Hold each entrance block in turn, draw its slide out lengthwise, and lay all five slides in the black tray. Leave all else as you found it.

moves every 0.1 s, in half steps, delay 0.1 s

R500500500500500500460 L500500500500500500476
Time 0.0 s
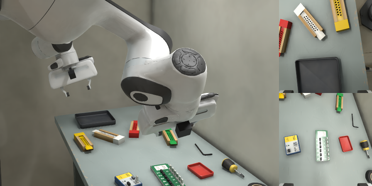C517 R524591469499577563595481525080e424505396 L436608602533592478407527476080e337503553

R494504504498500499500 L502506494500498500500
R487508514496500499500 L503514486499496502500
R472518533494498498500 L503532467498494506500
R455530550491498497500 L506552447497490508500
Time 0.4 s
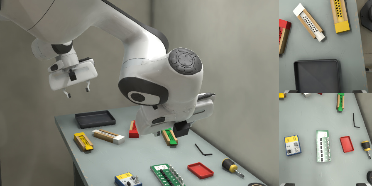C517 R522593471499578562595480526065e424505396 L436610600532592478407526474058e338503553

R438540568489498496500 L510570429494486513500
R426544580489498496500 L512580417490484516500
R420548584492496497500 L511580419487484519500
R419548586494496498500 L508570429485488520500
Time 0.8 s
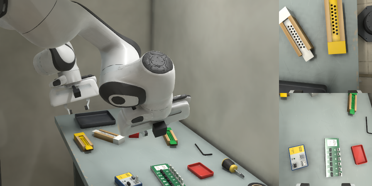C517 R508601486500583556594480529040e423505399 L438626584525594476409514462056e346503555

R419546586496496501500 L505552449484492516500
R417546587497494503500 L502534469488494511500
R419544586501494504500 L501518485
R421546587502494507500 L501506496499500502500
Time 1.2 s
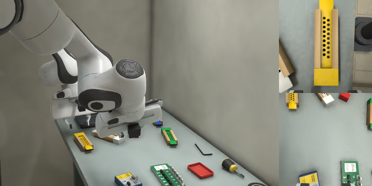C517 R490611505497584554593482533040e424507407 L439636575516593468410500455056e357505558

R420546584504492508500
R420546584505492510500
R420548584508492513500 L500500500
R422552585509492516500
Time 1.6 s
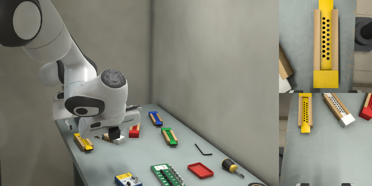C517 R473622524488582556592488537040e429512418 L439636574516594468410500456056e358505558

R429550577509492518500
R439546566509490518500
R456534548507492515500
R472522531507496511500
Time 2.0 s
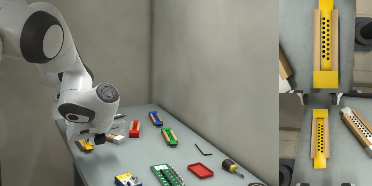C517 R458632540474577559590498543040e435521430 L439636574516594468410500456056e358505558

R487510514504498506500
hold
hold
hold
hold
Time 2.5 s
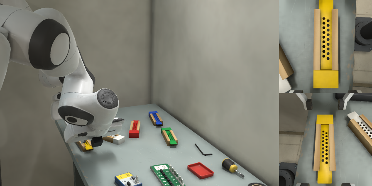C517 R455634543471575560590500544040e438524433 L439636574516594468410500456056e358505558

R496512505 L501510496
R495524509 L503522492498500499500
R492532510 L503532492
R495530509 L503534492
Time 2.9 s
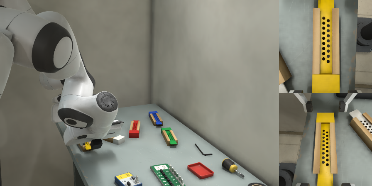C517 R455638544471575560590500544040e439526434 L440640574516593468410500456056e360506559

R494528504 L502528494500502500500
R499520502500500500460 L501520498500502500460
R502510501 L500510500500500500460
L500504500500500500460
